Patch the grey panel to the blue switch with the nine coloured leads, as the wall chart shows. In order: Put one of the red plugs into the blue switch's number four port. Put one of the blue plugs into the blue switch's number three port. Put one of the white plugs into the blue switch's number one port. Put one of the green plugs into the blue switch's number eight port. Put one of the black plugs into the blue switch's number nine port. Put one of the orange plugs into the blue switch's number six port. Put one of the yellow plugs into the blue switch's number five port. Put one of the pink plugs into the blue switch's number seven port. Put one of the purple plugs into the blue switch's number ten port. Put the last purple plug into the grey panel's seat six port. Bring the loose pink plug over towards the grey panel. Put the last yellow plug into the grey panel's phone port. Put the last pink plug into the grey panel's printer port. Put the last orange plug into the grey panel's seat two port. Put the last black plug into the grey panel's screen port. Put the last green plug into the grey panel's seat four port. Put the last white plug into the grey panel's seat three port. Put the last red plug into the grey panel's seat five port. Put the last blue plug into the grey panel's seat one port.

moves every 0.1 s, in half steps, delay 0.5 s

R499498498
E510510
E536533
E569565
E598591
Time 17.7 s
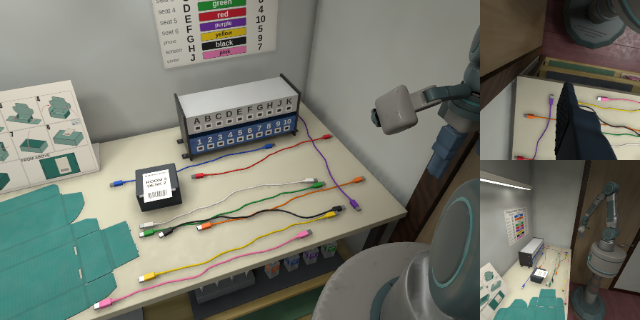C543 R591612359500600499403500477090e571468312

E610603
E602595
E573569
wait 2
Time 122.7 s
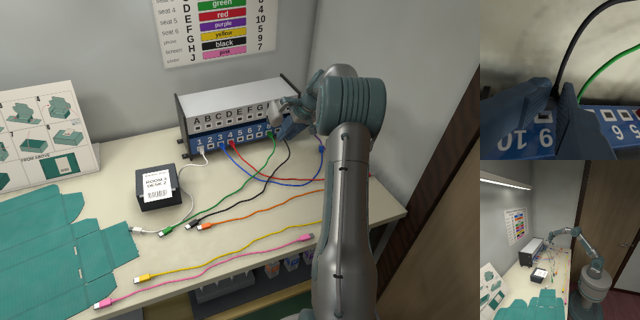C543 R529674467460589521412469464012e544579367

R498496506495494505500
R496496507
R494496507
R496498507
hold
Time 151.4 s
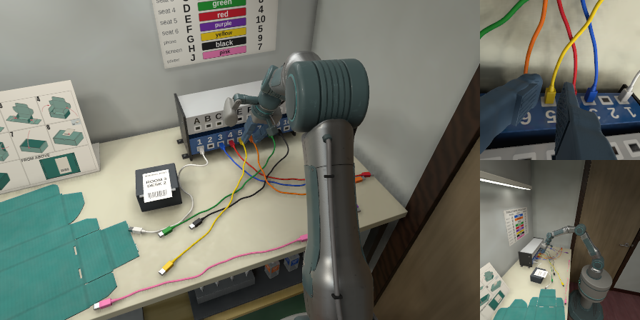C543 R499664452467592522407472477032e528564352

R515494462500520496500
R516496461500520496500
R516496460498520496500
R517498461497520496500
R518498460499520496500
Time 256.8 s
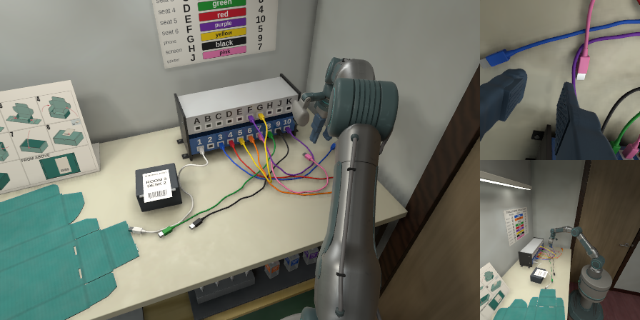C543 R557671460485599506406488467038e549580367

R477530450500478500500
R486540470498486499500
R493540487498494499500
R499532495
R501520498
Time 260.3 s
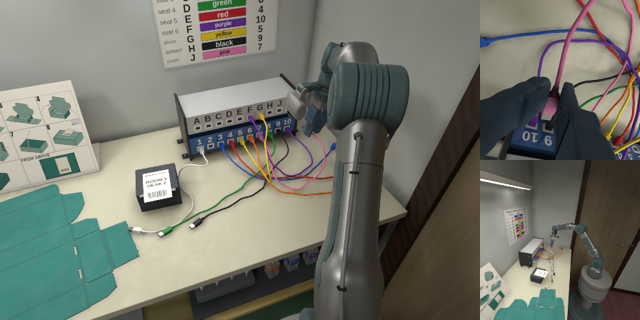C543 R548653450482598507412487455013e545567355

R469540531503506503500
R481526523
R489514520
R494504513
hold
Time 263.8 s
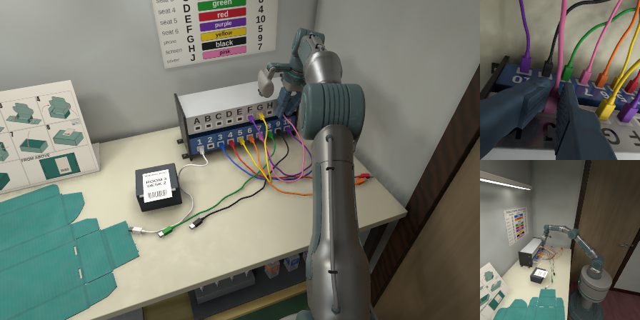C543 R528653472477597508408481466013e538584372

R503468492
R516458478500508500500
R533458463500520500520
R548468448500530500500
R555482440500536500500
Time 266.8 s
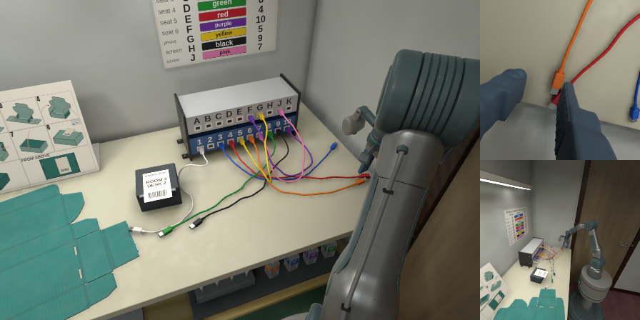C543 R588671420501598521455481587039e555555334

R489532513
R489536514501502498500
R491534509
R493530505502502501500
R496524503
R498520499
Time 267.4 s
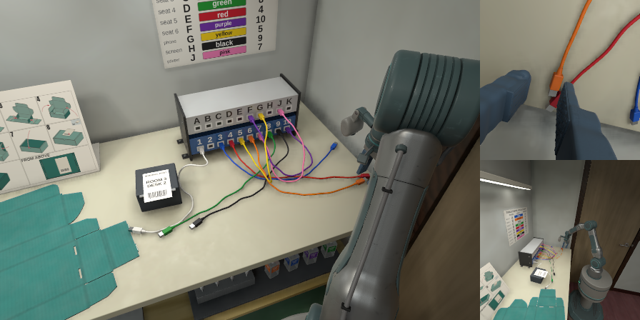C543 R587673421501598521455481587025e555556335

R498514495
R501510494
hold
R500504496
R500504496498500499492
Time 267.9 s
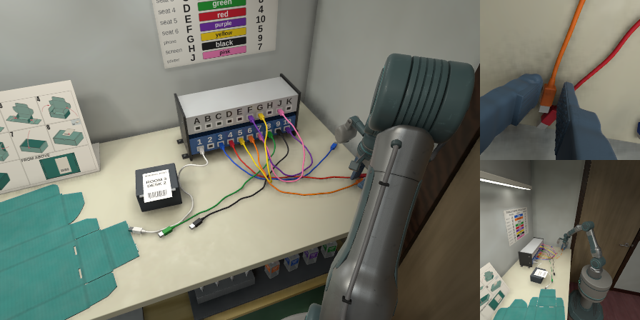C543 R585682424501598522457481588021e556559341

hold
hold
hold
hold
hold
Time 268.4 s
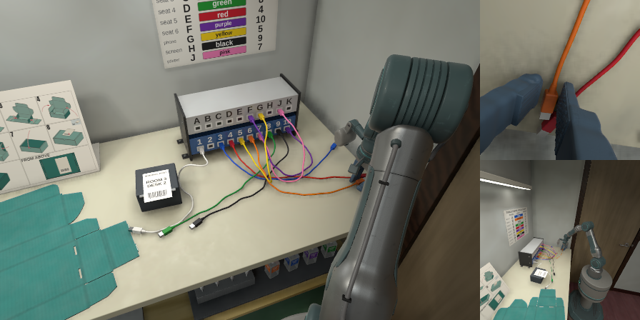C543 R585684423501597522457480588021e557560342

R500504496498500499493
R500504496498500499493
R500504496501500498493
hold
R500494496
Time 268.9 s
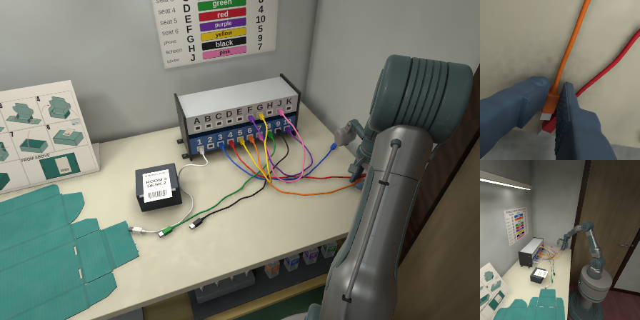C543 R585684423501598522457481588014e557560342

R500478496
R499462497
R499454497
R499464497
R498480499
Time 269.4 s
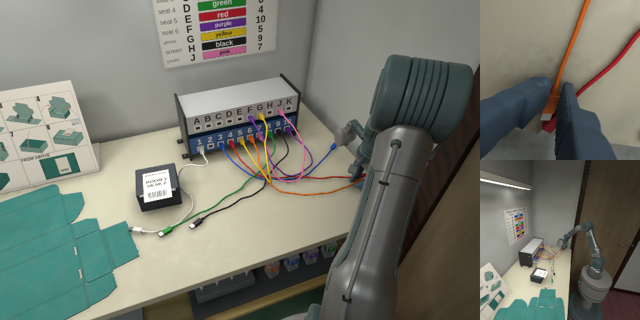C543 R585684423501597522457480588012e556560342

hold
hold
hold
R498480490500498500500
R493460481500496500500
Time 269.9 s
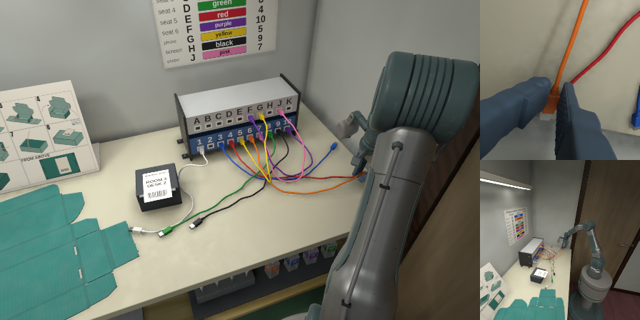C543 R585676423502598522457481588012e555557338

R478438467500492500500
R456430452500486500500
R432436444502478501500
R416450441501472503500
R409464441501470503500
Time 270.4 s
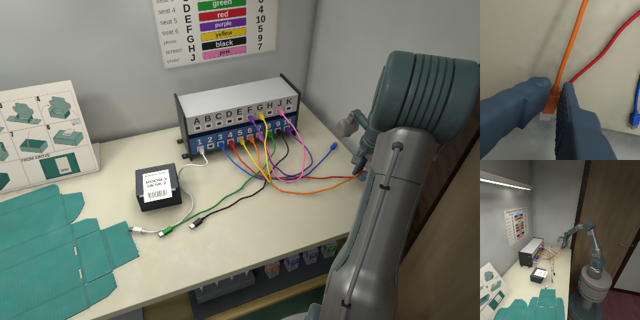C543 R585674422501598522456481588012e554556337

R405470441501470503500
R401474442500470503500
R398474448500468503500
R394476455500468503500
R391476463501468504500
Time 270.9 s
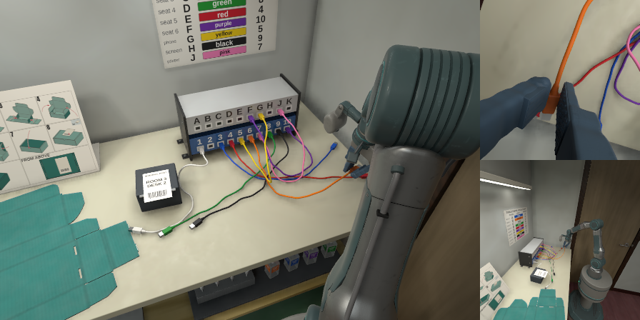C543 R570659409497597523441480578012e545547320

R387478475501468504500
R386480485501468504500
R384482495501468504500
R384482503500468504500
R384484510500468504500
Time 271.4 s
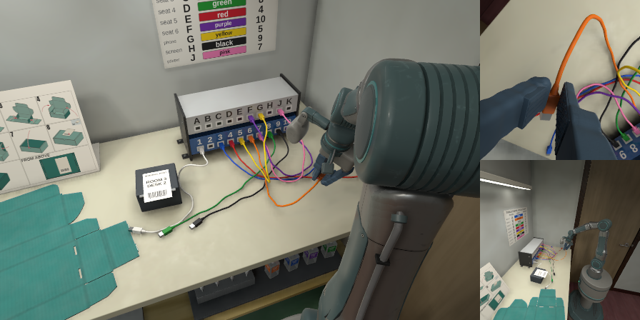C543 R544653396490597522422478559012e536543302

R387484517501466506500
R393484534502466506500
R401484551502466506500
R412486572501466504500
R428488586501466504500
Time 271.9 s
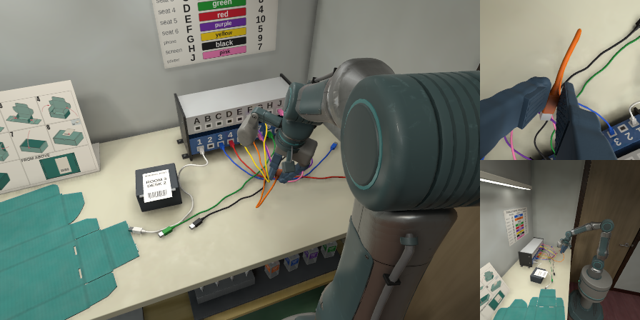C543 R514648394482597519409477534012e533542297

R440490595501466506500
R449492599500468506500
R453500599502470504500
R455510595502470504500
R461522582501472504500
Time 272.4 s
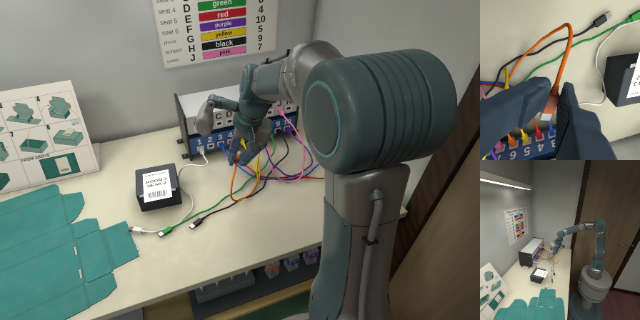C543 R488644407475596513404474505012e528545312

R469530569502476502500
R477530554501482502500
R482526541501488502500
R488518530501494503500
R493512521502496501500
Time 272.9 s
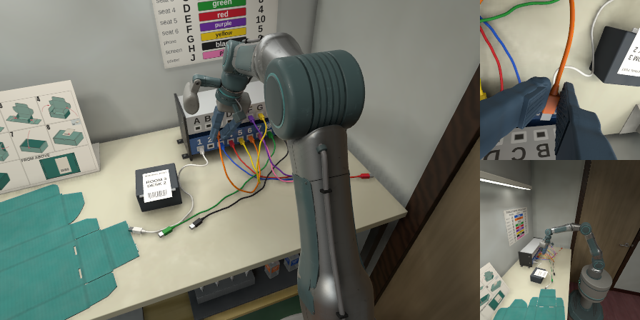C543 R475645432469595504407471477012e520556339

R496504511
hold
hold
hold
hold
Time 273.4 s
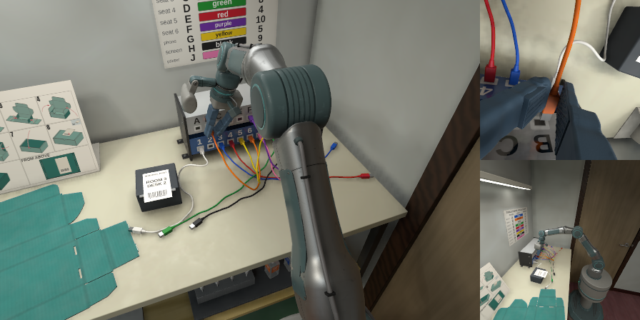C543 R470652445467595500411469465012e516568355

R503498499
R504498499
hold
hold
hold
R500498500499500502500
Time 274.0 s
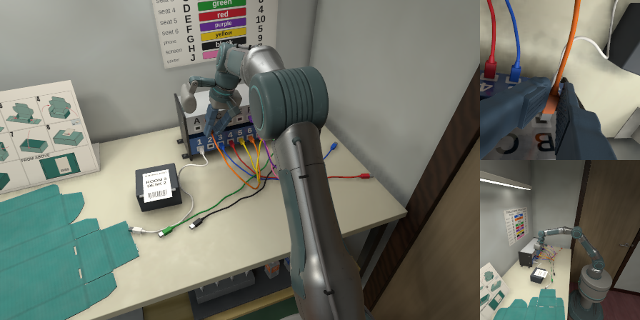C543 R469653446468595500412470465012e515570357

R499498502497500503500
R499498504
R498498506499500502500
R498498506
R498498506
hold
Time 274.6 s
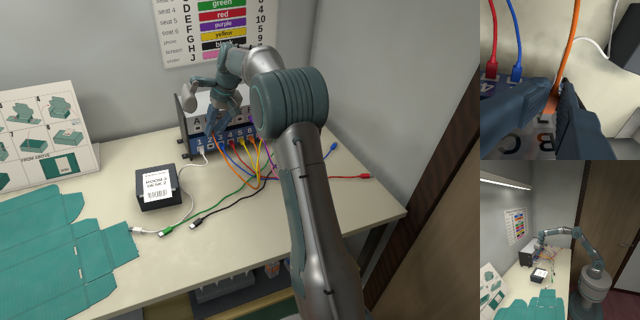C543 R470653446467595500412470465012e516570357

hold
hold
R497496509
R493498519504500501500
R491498525
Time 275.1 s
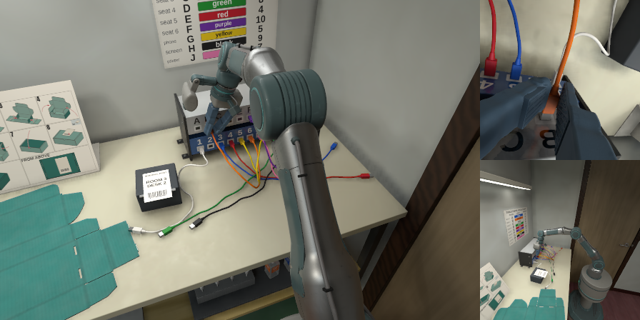C543 R469653448466594498412467465012e516572359

R491498525
R491498524506502502500
hold
R496498511504500501500
R498498506
R500498500
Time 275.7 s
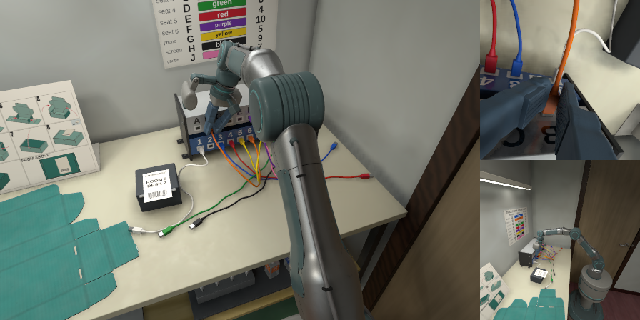C543 R469653449466594498412467465012e515574361

R501496496503498499500
R502496494
hold
R501496496500500500500
hold
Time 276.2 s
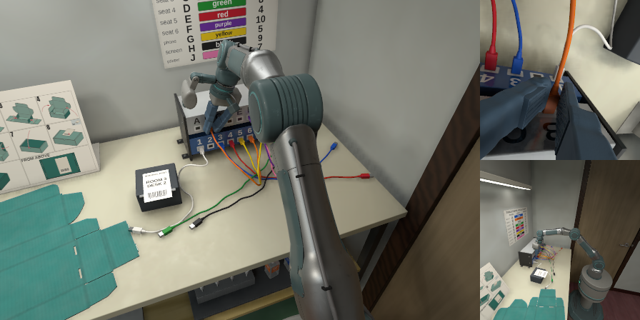C543 R468653450466594498412467466012e515575362

hold
R501496496500500500510
R499496496500500500503
R499494496
R501484496
R504470495500498500500
R509456486500492500500
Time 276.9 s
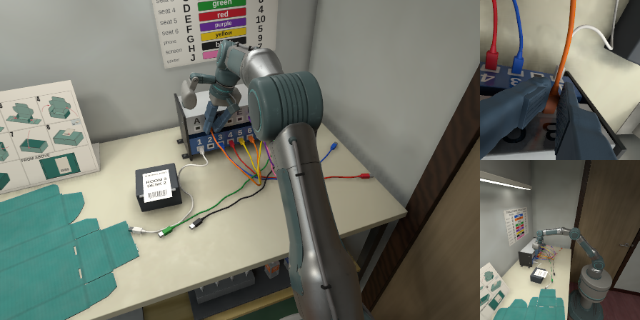C543 R468653450466594499412468465012e515574361

R515450476501484498516
R512454464501474498500
R504462454502466496500
R501472447502464496500
R500474444502462497500
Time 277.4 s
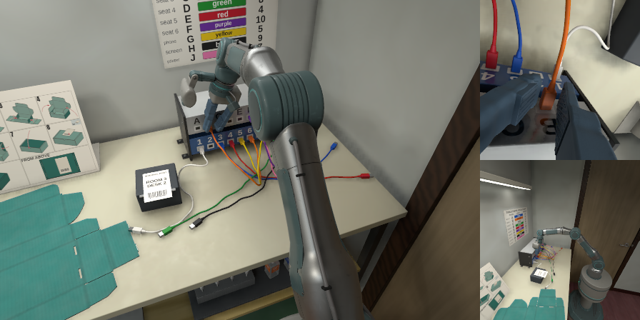C543 R468651450466594499412468465022e515573360

R501480445502462497500
R497484445502462497500
R496488445503464497500
R495492443500464497500
R495494441500464497500
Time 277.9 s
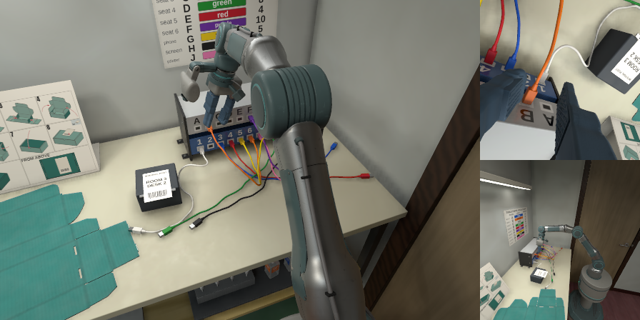C543 R470640440469595492423470444038e516568354

R493498440503462498500
R493500440503462498500
R494504442504464498500
R494508442502464499500
R494508443504462499500
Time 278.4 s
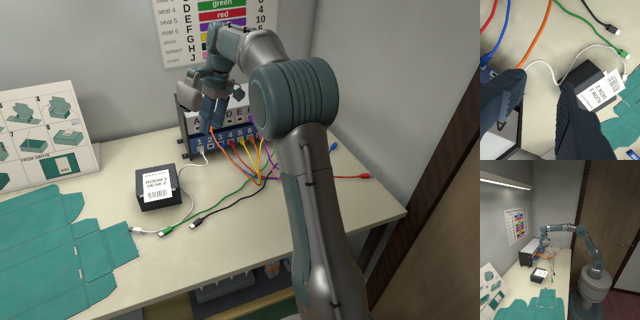C543 R470636426476596485445474421038e515562346

R494510445503462497500
R495514448503464497500
R493520452502464500500
R495524456502464500500
R496528458504464500500
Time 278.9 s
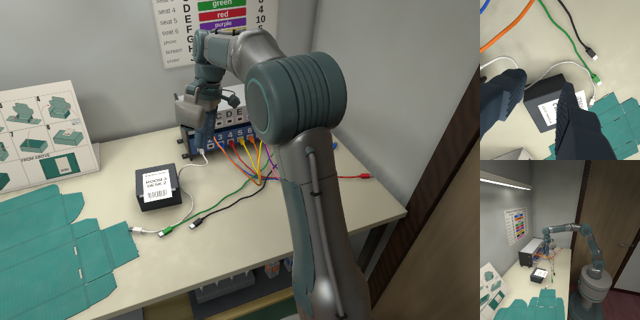C543 R468638411483597481475477406038e514556337

R498532462504462500500
R499536464504462501500
R498540469504464501500
R499544473504464501500
R501548475504464501500
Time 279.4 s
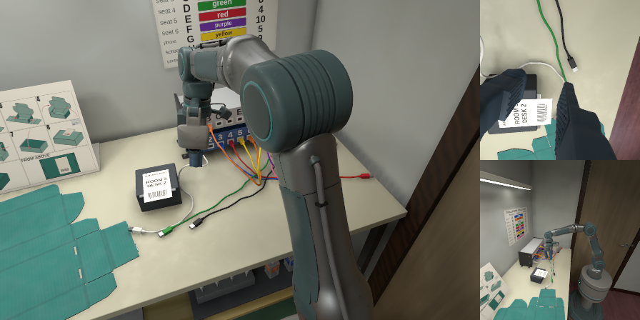C543 R466642399490597479505480402038e513553330

R500550476504464502500
R499550477504464502500
R501550479503464502500
R499546480503466502500
R501534483502474501500
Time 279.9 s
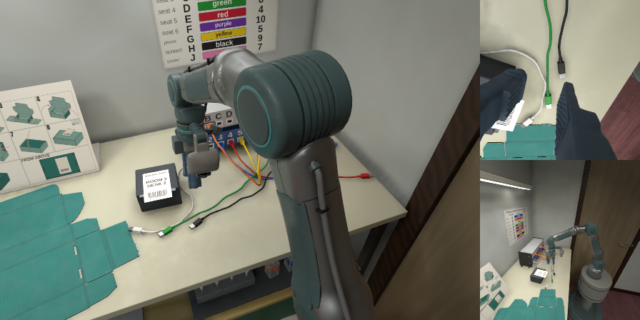C543 R465653389497598481541484410038e512552327

R502520489501484501500
R503508494
hold
R501498499500500500500
hold
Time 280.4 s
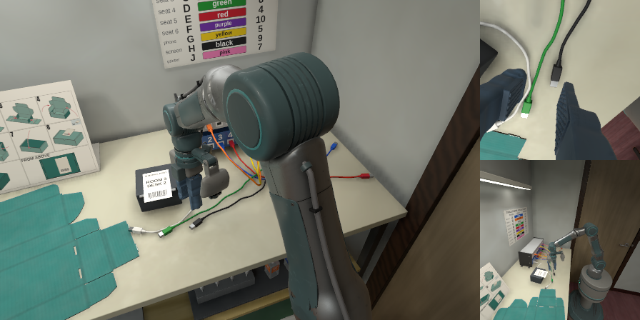C543 R465667384502599484568487428038e508553327

R501500499500500500483
R508514500500502500500
R514530501500506500500
R518542502500508500500
R516544502501506501500
R511538500501504501500
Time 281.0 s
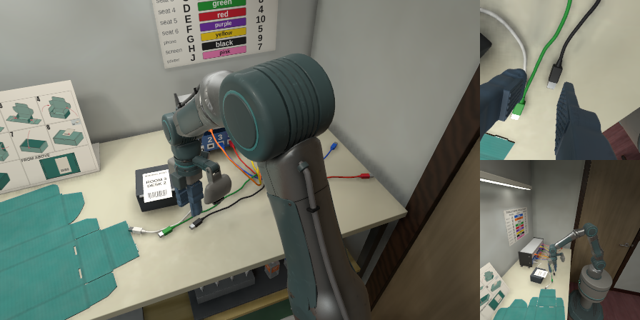C543 R465670382502599484574488434038e508553328

R507530499
R503522500500502500500
R499514501
R500506500
hold
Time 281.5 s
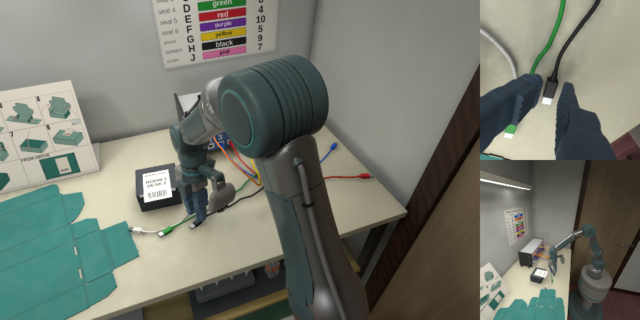C543 R467679383502599484571488430021e507555331

R500504500500498500492
hold
hold
hold
R500504500500500503493
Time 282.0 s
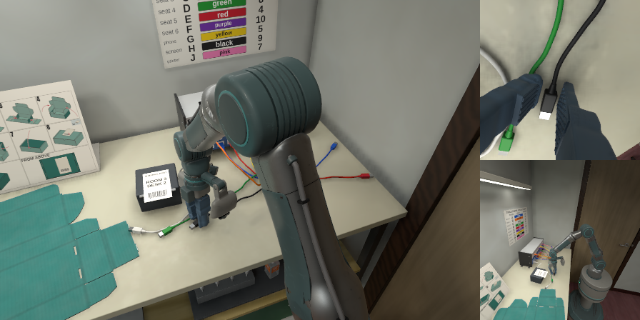C543 R468684383501599484570488429021e505557334

R500504500500500503493
R500506500500500500494
R500506500500500500500
R500496500
R500480500
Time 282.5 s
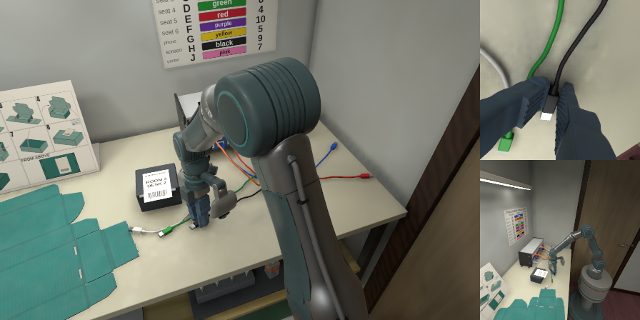C543 R468684383502599484570487430014e505557334

R501462499
R501454499
R501462499
hold
hold
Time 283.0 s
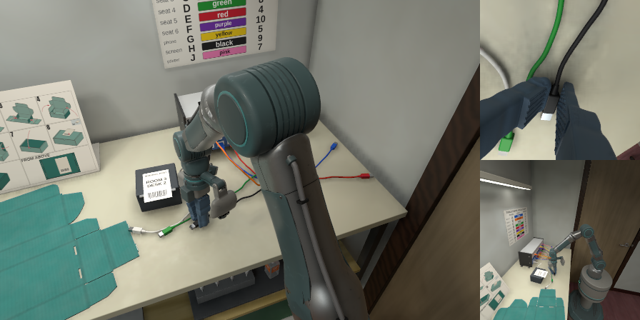C543 R468684383502599484570487429012e505557334

hold
hold
R507480493
R515460487500504500500
R539440480500512500500
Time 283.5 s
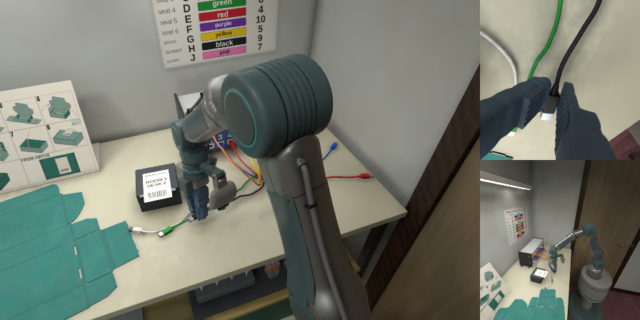C543 R468676383501599484570488430012e508554330

R565436478499522499500
R587446481499530499500
R598462484498536499500
R603476487497538498500
R602482490497538498500
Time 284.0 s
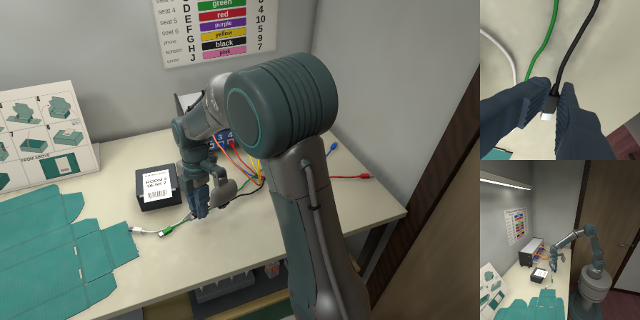C543 R469672382501599484569488429012e510553328

R600484498497538496500
R599482504497538497500
R595478514497538497500
R593476524497538497500
R589472534498538498500
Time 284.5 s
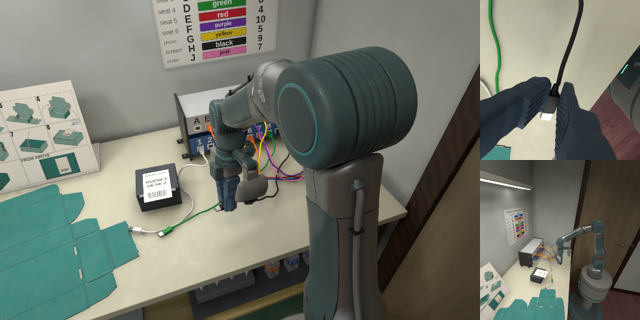C543 R491661378496599483547487413012e523546315

R586472541498538498500
R581470551498540498500
R573470557498540498500
R558472563498538500500
R544476568498538500500
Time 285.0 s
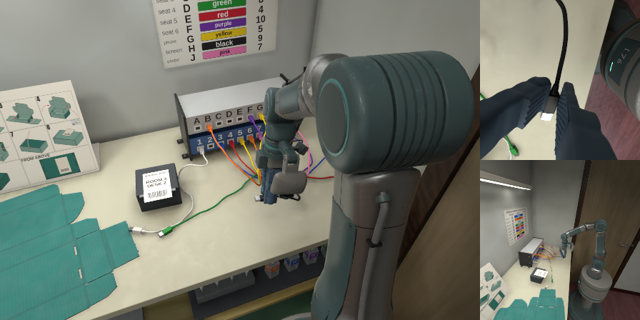C543 R516656380491598483514484402012e531544310

R526480574498538499500
R508484579498538501500
R491486585500538500500
R480488592500538500500
R471490595501538502500
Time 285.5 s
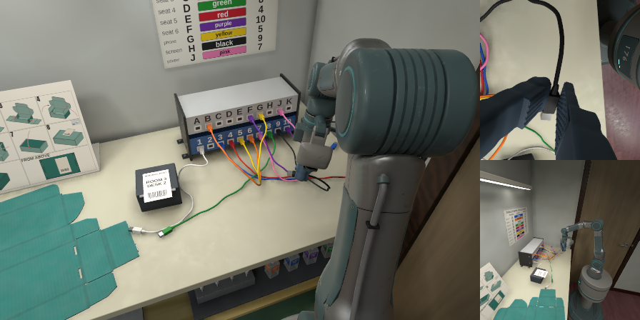C543 R535648394485598485479482404012e537546318

R467494597499538503500
R465494595500538503500
R467494595501538501500
R467502593501538501500
R470512589500538503500
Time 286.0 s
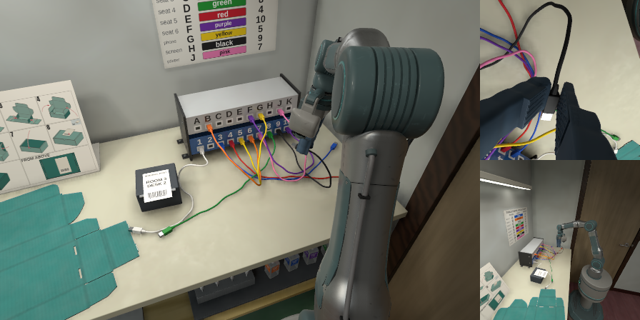C543 R537644416481597488447480418012e539553334

R472524581500536503500
R475528571502532504500
R479528557504526502500
R484526543502520501500
R487520531502512501500
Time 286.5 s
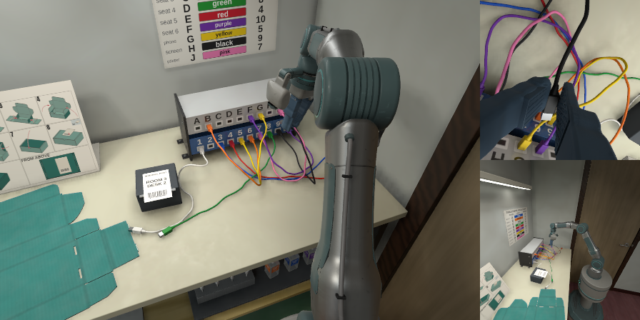C543 R528644442477597494422478441012e538564352

R490512522
R494504511
hold
hold
hold
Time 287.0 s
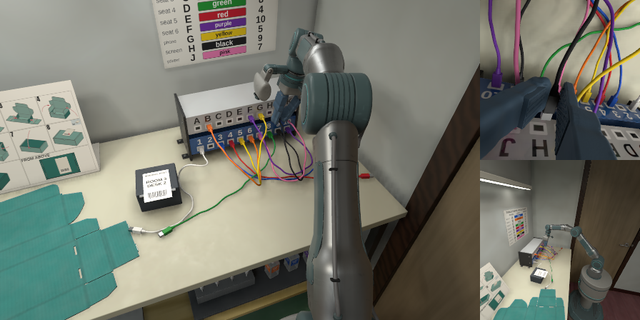C543 R523651460474597501410476464012e537577365

hold
hold
R497496497
hold
hold
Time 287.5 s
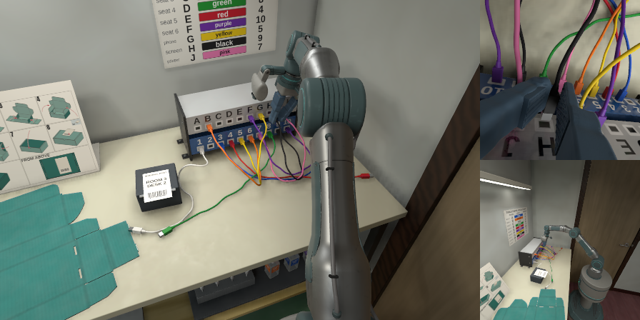C543 R521653464474597502409476466012e536580368

hold
R497496503497500501500
R495496507494502500500
R495498509
R494498506
R494496504
R496496505
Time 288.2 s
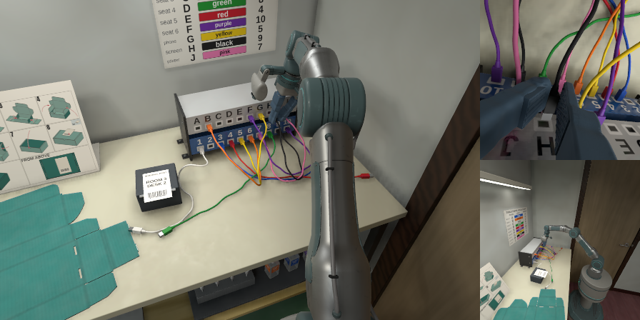C543 R521653464474597502409476466012e536579368

R497498503
hold
hold
R495498509502500501500
R492498516
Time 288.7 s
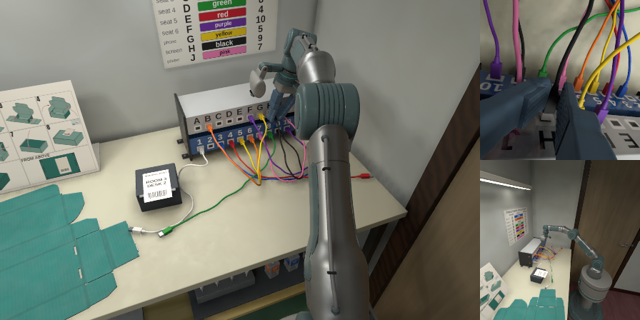C543 R520653466474597499409475467012e536584372

R490498522504500501500
R490500524
R490500524
R492500516
R495500509
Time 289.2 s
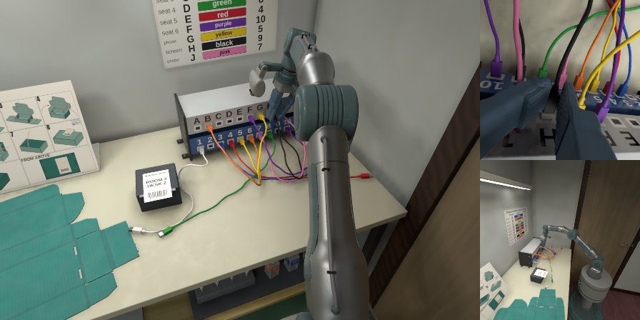C543 R520653467474597499409475468012e535586373

R496500505
R498498499502500501500
R499498496
R500498494500500500500
hold
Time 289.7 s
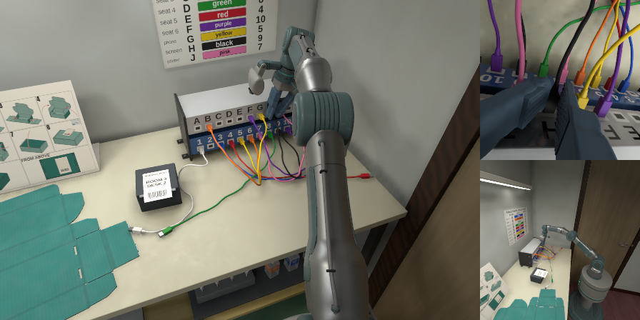C543 R519653469474597498409475467012e535591376

hold
R499498496500500500510
R497498495500500500503
R497490495
R498478493
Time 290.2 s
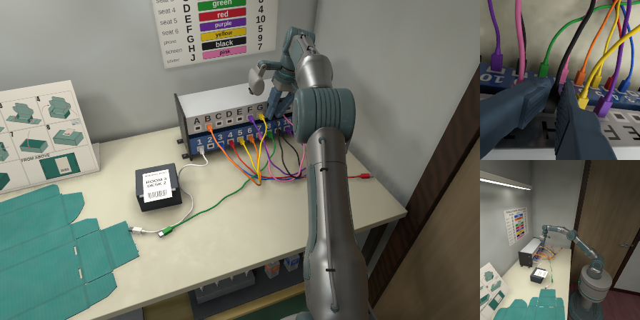C543 R519653469474596499409475467012e535588374

R501464485500496500500
R498456470501488498500
R487462451501478498530
R472476434501470498500
R460488426501464498500
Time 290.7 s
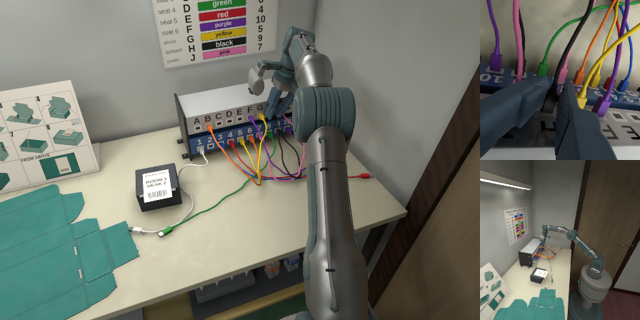C543 R519652469474596499409475467016e535587374

R453492424502462496500
R451496426502462497500
R449500427501462498500
R446500430501462498500
R446502432501462499500
